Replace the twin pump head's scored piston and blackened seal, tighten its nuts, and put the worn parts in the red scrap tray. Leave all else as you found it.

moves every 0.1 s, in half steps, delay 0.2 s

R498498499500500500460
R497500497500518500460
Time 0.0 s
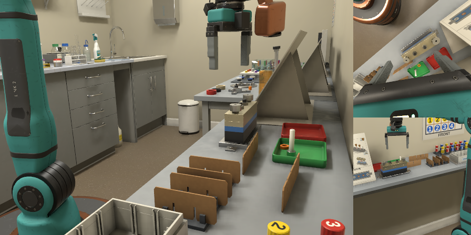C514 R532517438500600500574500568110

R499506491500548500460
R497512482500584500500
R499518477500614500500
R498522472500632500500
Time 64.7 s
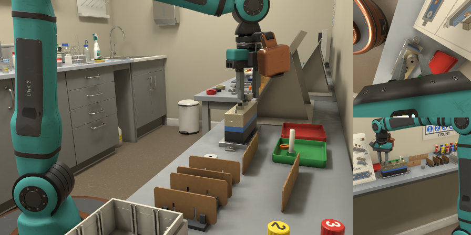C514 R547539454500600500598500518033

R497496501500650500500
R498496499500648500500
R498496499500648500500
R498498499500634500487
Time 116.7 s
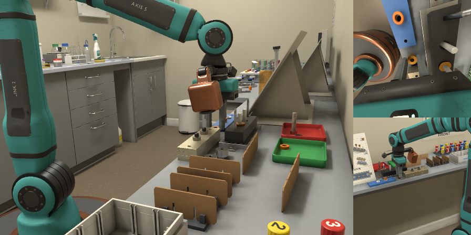C514 R524558446500600500591500458025

R497462501
R500434500
R502410501
R523400499
R554404496
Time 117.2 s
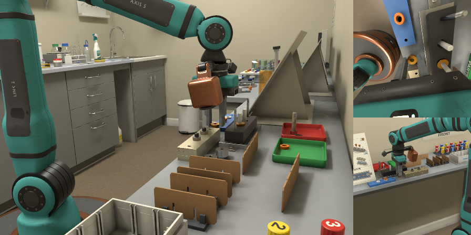C514 R524554446500600500591500458025

R583418495
R603436492
R592464493
R564500495
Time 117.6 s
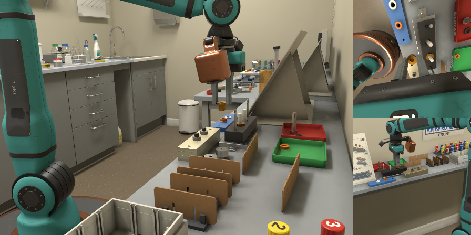C514 R530539445500600500591500458025

R532522497
R511522499
hold
hold
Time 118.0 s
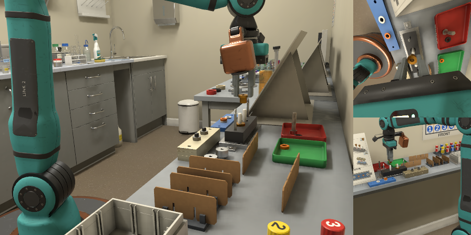C514 R542537444500600500591500458025

hold
hold
R497500501
R497506501
R497510501
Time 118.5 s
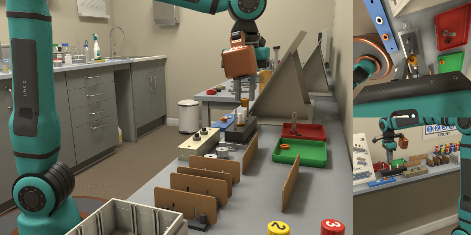C514 R543539444500600500591500458025

R498512499
R496512499
R496512499
R496512501
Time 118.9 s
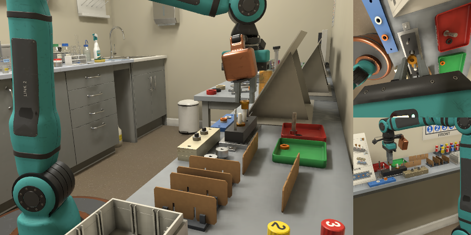C514 R543540445500600500591500458025

R497512501
R497512501
R498512499
R498514499
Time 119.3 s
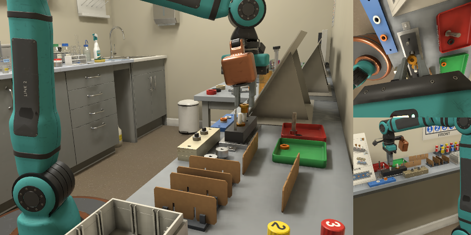C514 R543543445500600500591500458025

R498514499
R497514501
R497512501
R497512501
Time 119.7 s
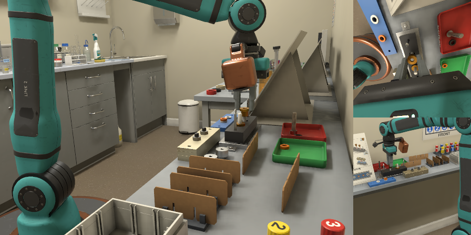C514 R543545444500600500591500458025

R498512499
R498512499
R498512499
R498512499
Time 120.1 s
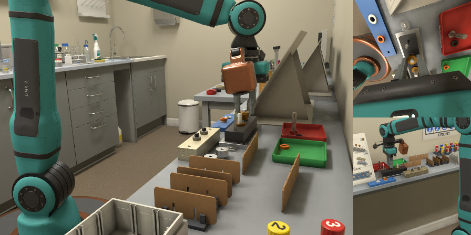C514 R543548445500600500591500458025

R496514501
R496514501
R496514501
R498510499
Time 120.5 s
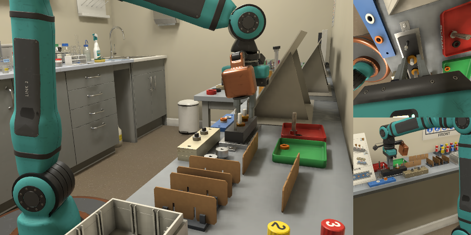C514 R543550444500600500591500458025

R498506499
hold
hold
R497500501498498499510
